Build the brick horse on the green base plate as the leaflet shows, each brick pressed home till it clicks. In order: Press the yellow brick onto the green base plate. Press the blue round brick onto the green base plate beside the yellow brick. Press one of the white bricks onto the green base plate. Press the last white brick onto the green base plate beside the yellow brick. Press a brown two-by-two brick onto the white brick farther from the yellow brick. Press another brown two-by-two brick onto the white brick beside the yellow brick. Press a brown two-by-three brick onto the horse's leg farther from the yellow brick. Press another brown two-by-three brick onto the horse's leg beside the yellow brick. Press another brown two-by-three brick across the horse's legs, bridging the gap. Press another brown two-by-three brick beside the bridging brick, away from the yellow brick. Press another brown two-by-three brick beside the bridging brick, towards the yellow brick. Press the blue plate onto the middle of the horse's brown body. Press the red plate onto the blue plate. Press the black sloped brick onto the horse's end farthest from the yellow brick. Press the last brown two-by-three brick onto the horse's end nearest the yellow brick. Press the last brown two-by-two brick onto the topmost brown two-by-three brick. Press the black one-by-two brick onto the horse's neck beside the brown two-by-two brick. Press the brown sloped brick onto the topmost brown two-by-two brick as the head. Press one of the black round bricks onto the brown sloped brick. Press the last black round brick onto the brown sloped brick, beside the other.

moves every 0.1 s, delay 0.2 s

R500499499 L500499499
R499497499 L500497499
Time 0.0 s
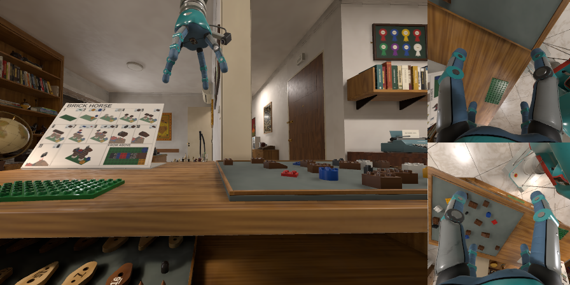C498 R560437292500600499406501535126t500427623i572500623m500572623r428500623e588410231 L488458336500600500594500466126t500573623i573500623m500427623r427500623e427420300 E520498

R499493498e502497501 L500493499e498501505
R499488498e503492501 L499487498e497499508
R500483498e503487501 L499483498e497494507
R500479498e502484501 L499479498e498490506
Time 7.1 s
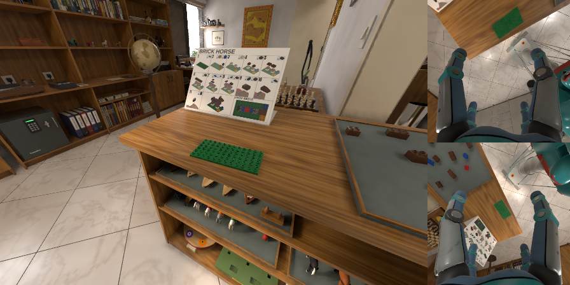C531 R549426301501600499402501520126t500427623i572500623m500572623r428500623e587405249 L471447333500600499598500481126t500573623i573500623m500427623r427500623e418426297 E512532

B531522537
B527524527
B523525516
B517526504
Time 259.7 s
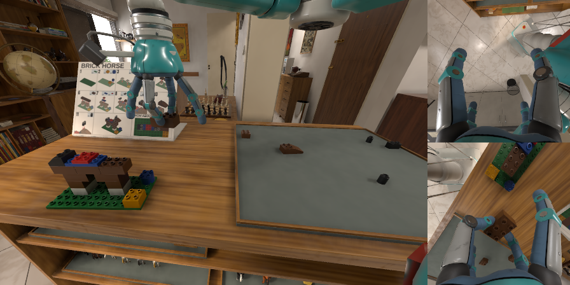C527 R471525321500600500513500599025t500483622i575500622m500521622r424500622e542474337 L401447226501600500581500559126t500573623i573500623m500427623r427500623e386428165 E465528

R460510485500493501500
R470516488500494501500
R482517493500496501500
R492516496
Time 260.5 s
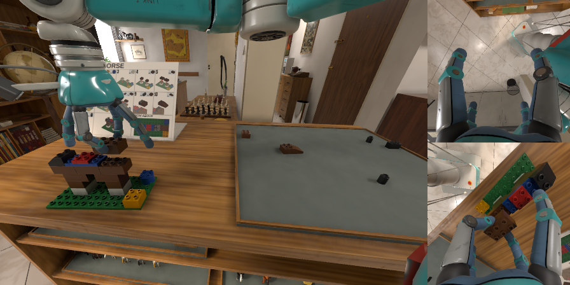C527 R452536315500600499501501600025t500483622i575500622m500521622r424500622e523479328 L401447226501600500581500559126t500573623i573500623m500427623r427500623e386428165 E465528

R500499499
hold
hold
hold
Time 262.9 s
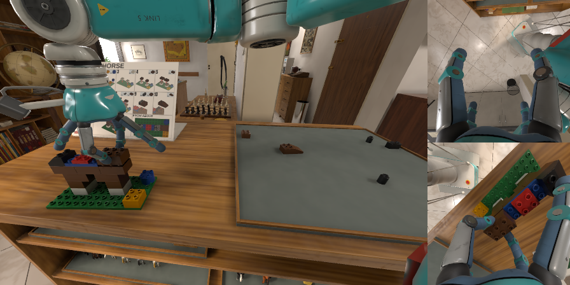C527 R451541314500600501500499600025t500483622i598500607m500520622r401500606e523482328 L401447226501600500581500559126t500573623i573500623m500427623r427500623e386428165 E465528

hold
hold
hold
hold
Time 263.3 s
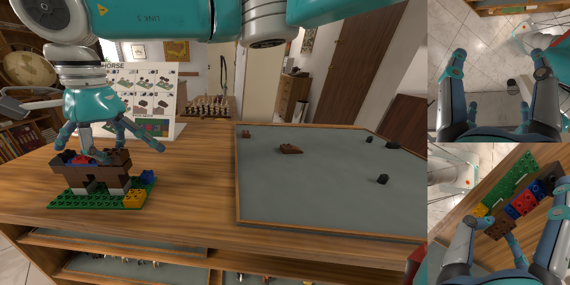C527 R451541314500600501500499600025t500483622i598500607m500521622r401500606e523482328 L401447226501600500581500559126t500573623i573500623m500427623r427500623e386428165 E465528

R501501499
R501502499
R501506499
R500511499
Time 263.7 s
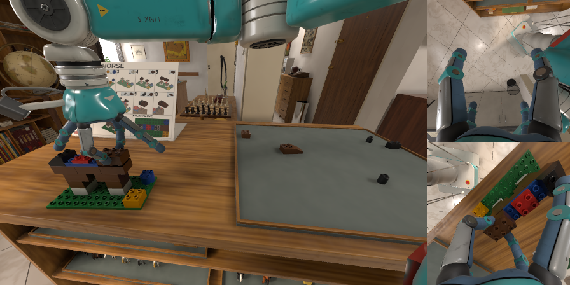C527 R451541314499600501500499600025t500483622i598500607m500521622r401500606e523482328 L401447226501600500581500559126t500573623i573500623m500427623r427500623e386428165 E465528

R501513500
R501515500
hold
R501511499
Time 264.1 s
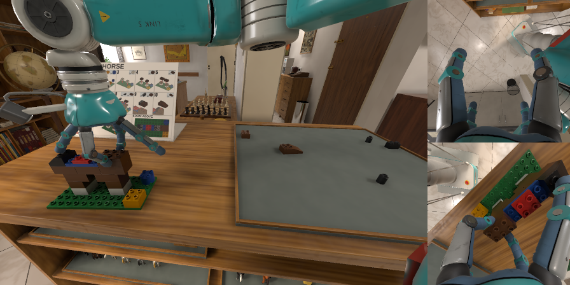C527 R451543314499600502500498600024t500483622i598500607m500520621r401500606e522483328 L401447226501600500581500559126t500573623i573500623m500427623r427500623e386428165 E465528

R501505499
R501499499i501500499
R501498499
hold
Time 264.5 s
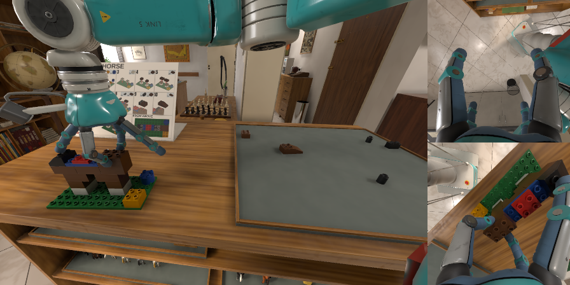C527 R451542314499600501500499600024t500482622i598500606m500520621r401500606e523483328 L401447226501600500581500559126t500573623i573500623m500427623r427500623e386428165 E465528

hold
hold
R500499500
Rt500516492i501500500m500475486
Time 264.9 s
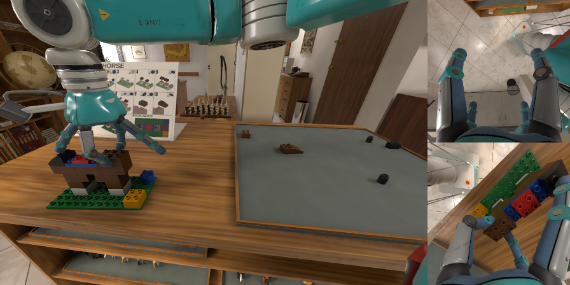C527 R451542314499600501500499600025t500482622i598500606m500520621r401500606e523483328 L401447226501600500581500559126t500573623i573500623m500427623r427500623e386428165 E465528

Rt500502499m500497499
Rt500499500m500501500
Rt500498500i499500501m500502500
Rt500497500m500503500
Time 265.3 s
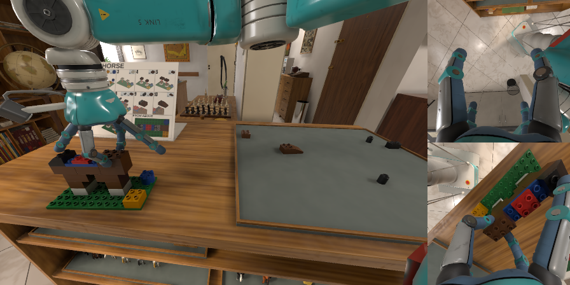C527 R451542314500600501500499600028t500480623i599500606m500521622r401500606e523482328 L401447226501600500581500559126t500573623i573500623m500427623r427500623e386428165 E465528

Rt500494500i499500501m500505500
Rt500493500i499500501m500506501r501500501
Ri499500501m500504501r502500502
hold
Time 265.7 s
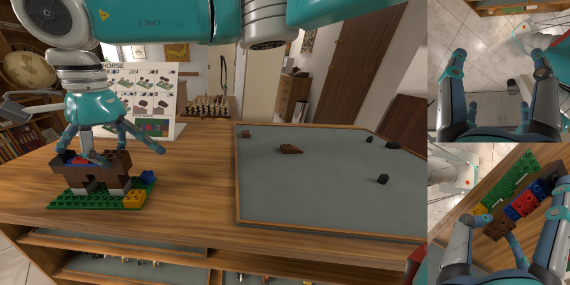C527 R451542314500600501500499600036t500476623i598500607m500525622r401500606e523483328 L401447226501600500581500559126t500573623i573500623m500427623r427500623e386428165 E465528

Ri498500501
R501497499
R501492499i499500501
R501485500
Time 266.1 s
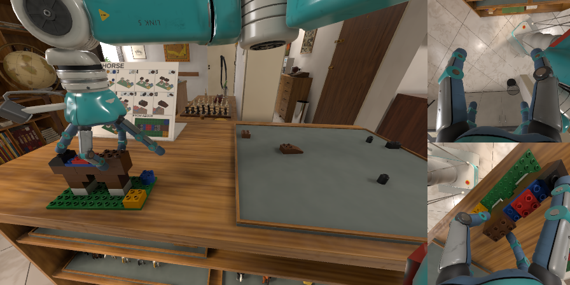C527 R451542314500600501500499600043t500472623i597500608m500528623r403500608e523482328 L401447226501600500581500559126t500573623i573500623m500427623r427500623e386428165 E465528

R501477500i499500501
R508473506i499500501
R521473518
R533479527
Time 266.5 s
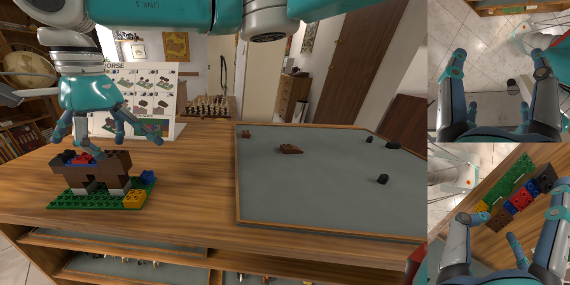C527 R453534315500600501500499600043t500472623i596500609m500528623r403500608e524478329 L401447226501600500581499559126t500573623i573500623m500427623r427500623e386428165 E465528

R538487531500501500500
R539495532
R539500533499501499500
R539504534
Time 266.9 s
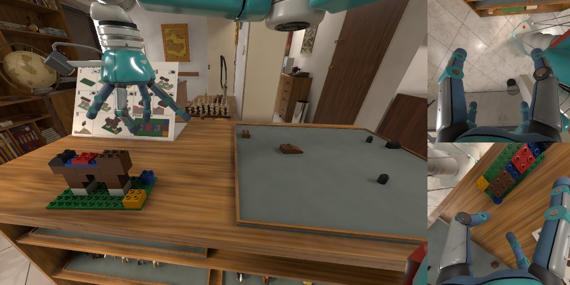C527 R468528328499600501501499600043t500472623i596500609m500528623r403500608e540474336 L401447226501600500581499559126t500573623i573500623m500427623r427500623e386428165 E465528

R539508533
R539510533500501500500
R538511532
R538511532500501500500
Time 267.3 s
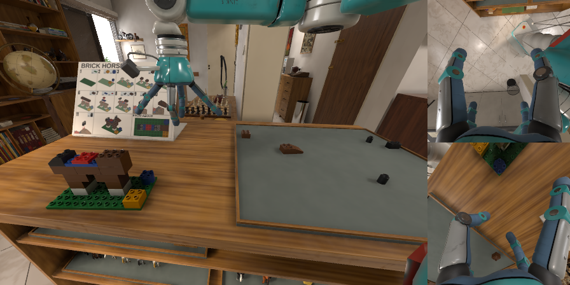C527 R484532343500600500502500600043t500472623i596500609m500528623r403500608e557475339 L401447226501600500581499559126t500573623i573500623m500427623r427500623e386428165 E465528

R539511533
R539511533500501500500
R538510532
R538508533501501500500
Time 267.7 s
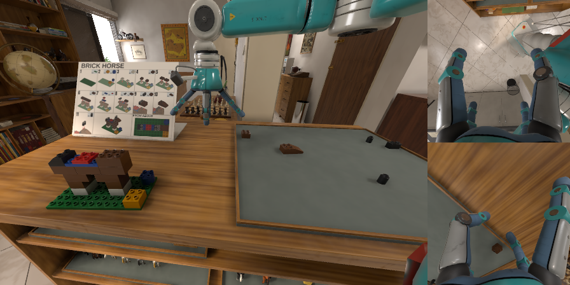C527 R501537357500600499503501600043t500472623i596500609m500528623r403500608e571477339 L401447226501600500581500559126t500573623i573500623m500427623r427500623e386428165 E465528

R539506533
R539504533500501500500
R539504533
R537507531
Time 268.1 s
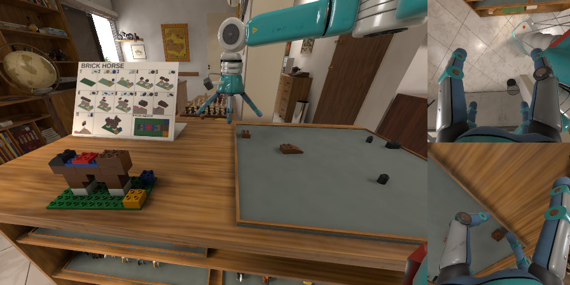C527 R517540372500600500505500600043t500472623i596500609m500528623r403500608e581477337 L401447226501600500581500559126t500573623i573500623m500427623r427500623e386428165 E465528

R531511526501501500500
R523514519
R513514511
R506512504
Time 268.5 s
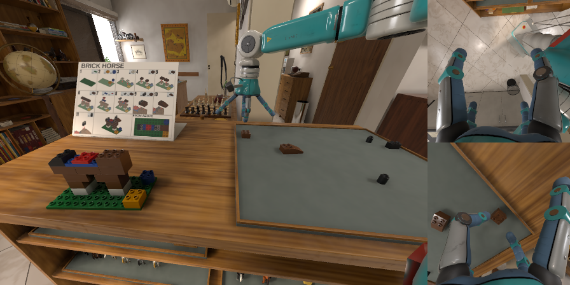C527 R530545382499600500506500600043t500472623i596500609m500528623r403500608e584478336 L401447226501600500581500559126t500573623i573500623m500427623r427500623e386428165 E465528

R502507501
R501503500
hold
R500499499
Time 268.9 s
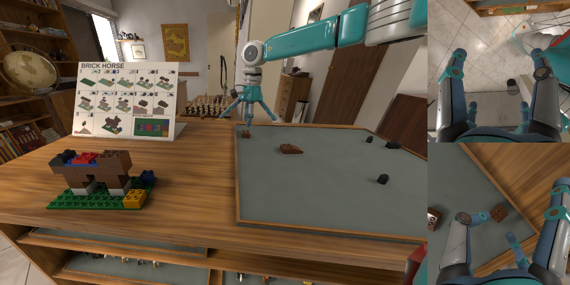C527 R532549385500600500506500600043t500472623i596500609m500528623r403500608e584480336 L401447226501600500581500559126t500573623i573500623m500427623r427500623e386428165 E465528

hold
hold
R500510499500499500500t500502500m500498500
R499520498t500505499i497500503m500492498r502500502
R500522498t500501500i501500500m500500501r501500500
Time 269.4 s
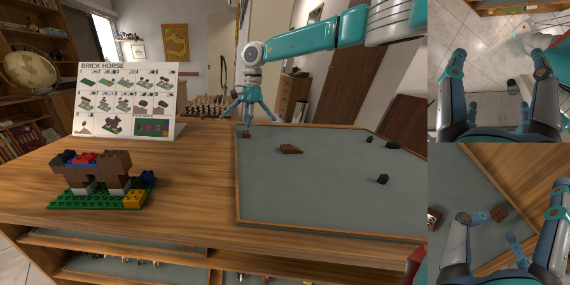C527 R532550384500600500506500600043t500472623i596500609m500528623r403500608e584480336 L401447226501600500581500559126t500573623i573500623m500427623r427500623e386428165 E465528

R500517500t500499500
R500512499i501500499m500504501r499500499
R500507500i501500499r498500498
Rr498500498
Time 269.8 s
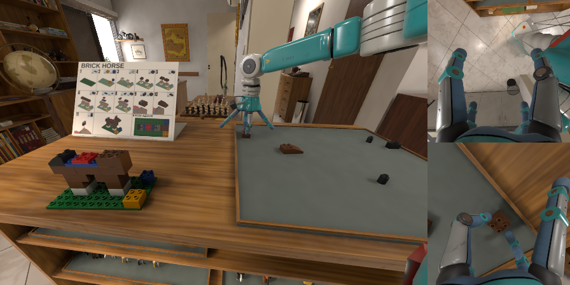C527 R532559384500600500505500600039t500473623i595500609m500526623r407500611e583485336 L401447226501600500581500559126t500573623i573500623m500427623r427500623e386428165 E465528

Rr497500497
hold
Rr497500497
Rt500503500m500496500
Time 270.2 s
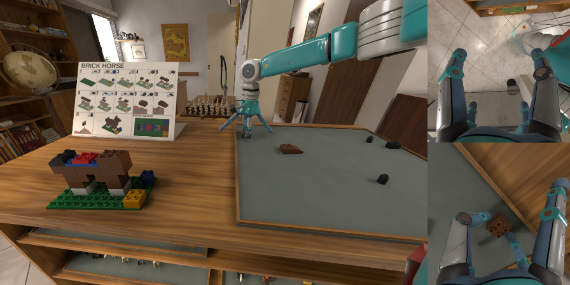C527 R532560384500600500505500600042t500473623i595500610m500528623r407500611e582486336 L401447226501600500581500559126t500573623i573500623m500427623r427500623e386428165 E465528

Rt500504500m500495500
Rm500495500
R501499499t500504500m500495500
Rt500504500m500495500
Rt500504500m500495500
Rt500502500m500497500
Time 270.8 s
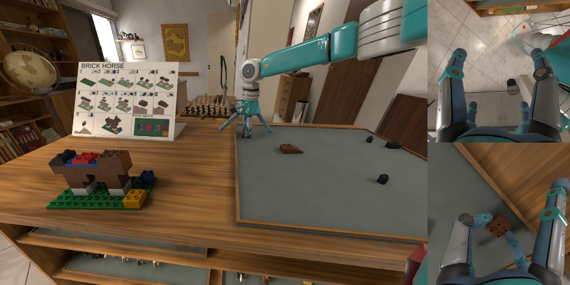C527 R532561384500600500505500600031t500477623i595500610m500522623r408500612e582486336 L401447226501600500581500559126t500573623i573500623m500427623r427500623e386428165 E465528

Rt500511495i500500499m500483492r497500498
Rt500522488i498500502m500468479r499500500
Rt500529479i495500504m500460466r503500502
Rt500528480i494500504m500461468r506500505
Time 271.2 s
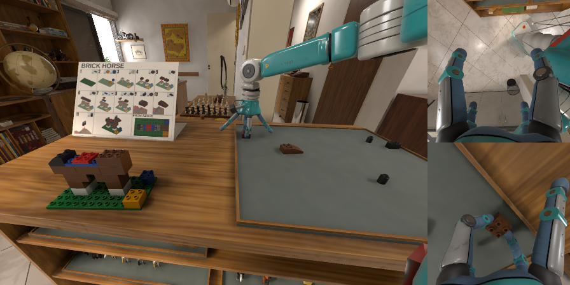C527 R532561384500600500505500600026t500480623i593500611m500519623r406500611e582486336 L401447226501600500581500559126t500573623i573500623m500427623r427500623e386428165 E465528

R500496499t500529480i494500504r506500505
R500492499t500528481i494500504m500461468
R500484500i494500504r502500502
R499476499
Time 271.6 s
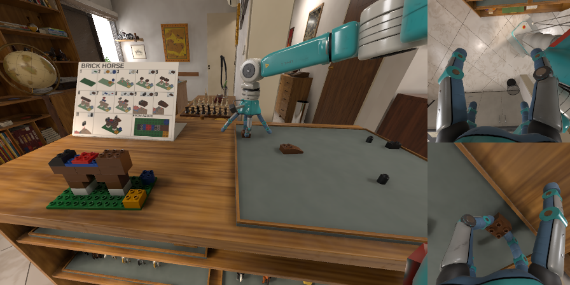C527 R532559384500600500505500600025t500481622i587500616m500519622r413500616e583485336 L401447226501600500581500559126t500573623i573500623m500427623r427500623e386428165 E465528

R493468493i494500503r502500501
R486466486500499500500
R476471478i496500502
R467480470i495500502
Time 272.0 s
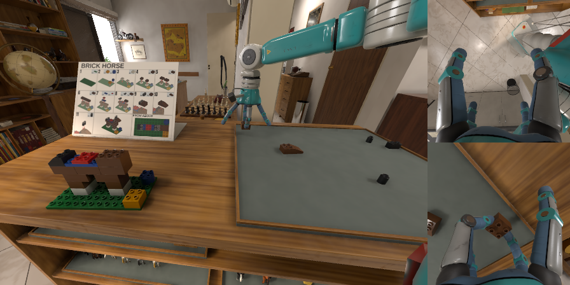C527 R529548381500600500504500600025t500481622i580500620m500519622r418500619e584479336 L401447226501600500581500559126t500573623i573500623m500427623r427500623e386428165 E465528

R462488466
R461491465499499500500
R462490466
R463486466
